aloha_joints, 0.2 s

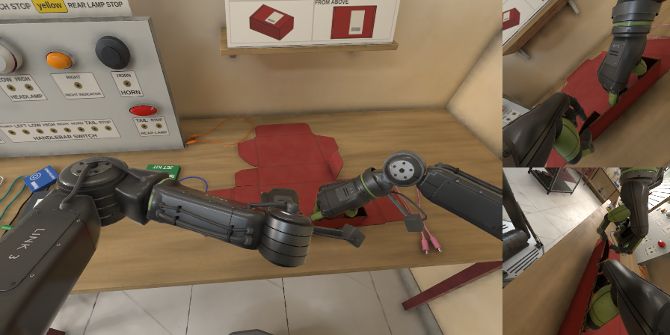R joints 34 66 -46 113 95 -63 -60, 378 -233 16, 12 0 -99, 0 100 0, 56, tips 14 -1 124, 16 98 125, 6 44 74, -10 40 66, -22 40 59. L joints 75 1 -96 115 30 -99 99, 362 -115 66, 12 -3 -99, -97 20 -13, 8, tips 14 -30 107, 18 -61 107, 6 -45 63, -10 -43 56, -22 -42 51. Torso joints 396. Base. Camera 97 -10 544, 67 -7 -74, -11 -99 0
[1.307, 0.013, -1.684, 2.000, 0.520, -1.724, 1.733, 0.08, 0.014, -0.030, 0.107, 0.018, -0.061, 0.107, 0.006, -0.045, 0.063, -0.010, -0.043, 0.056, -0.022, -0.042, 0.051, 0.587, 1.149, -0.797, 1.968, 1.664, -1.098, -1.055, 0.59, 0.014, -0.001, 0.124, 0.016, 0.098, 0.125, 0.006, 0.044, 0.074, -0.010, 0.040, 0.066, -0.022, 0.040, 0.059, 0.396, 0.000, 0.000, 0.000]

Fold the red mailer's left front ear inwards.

[1.345, 0.075, -1.641, 2.046, 0.559, -1.687, 1.665, 0.22, 0.016, -0.018, 0.107, 0.016, -0.075, 0.108, 0.006, -0.043, 0.071, -0.010, -0.041, 0.062, -0.022, -0.040, 0.055, 0.595, 1.131, -0.800, 1.933, 1.693, -1.125, -1.091, 0.46, 0.012, 0.010, 0.126, 0.020, 0.094, 0.127, 0.006, 0.044, 0.074, -0.010, 0.040, 0.065, -0.021, 0.040, 0.058, 0.396, 0.000, 0.000, 0.000]
